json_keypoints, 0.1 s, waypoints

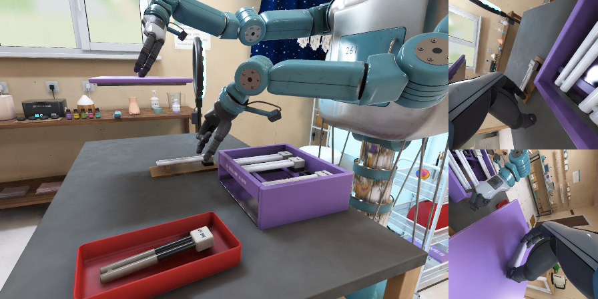R 703 -146 1106, 48 -1 -88, 2 100 -1, 64, tips 16 8 125, 21 86 125, 4 87 125. L 585 -18 914, 46 1 -89, -2 100 0, 25, tips 15 -19 124, 15 -74 125, 6 -43 74. Base. Camera 752 540 1100, -35 -89 -30, -93 37 0
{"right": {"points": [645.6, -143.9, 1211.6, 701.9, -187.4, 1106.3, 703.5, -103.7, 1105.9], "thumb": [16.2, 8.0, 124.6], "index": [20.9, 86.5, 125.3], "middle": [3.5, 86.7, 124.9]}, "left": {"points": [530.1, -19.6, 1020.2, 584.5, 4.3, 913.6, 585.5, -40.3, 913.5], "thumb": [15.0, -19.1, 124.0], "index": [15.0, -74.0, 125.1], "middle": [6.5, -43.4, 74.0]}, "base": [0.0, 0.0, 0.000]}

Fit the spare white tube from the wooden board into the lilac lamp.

{"right": {"points": [644.3, -143.3, 1211.5, 701.2, -179.6, 1106.4, 702.8, -110.8, 1106.1], "thumb": [17.4, 41.9, 118.3], "index": [20.7, 62.1, 122.3], "middle": [4.0, 74.9, 122.9]}, "left": {"points": [505.0, -91.4, 1023.1, 558.8, -68.8, 915.9, 558.7, -113.8, 915.8], "thumb": [15.3, -18.7, 124.1], "index": [15.0, -74.0, 125.0], "middle": [6.5, -43.5, 73.5]}, "base": [0.8, -0.8, 0.000]}
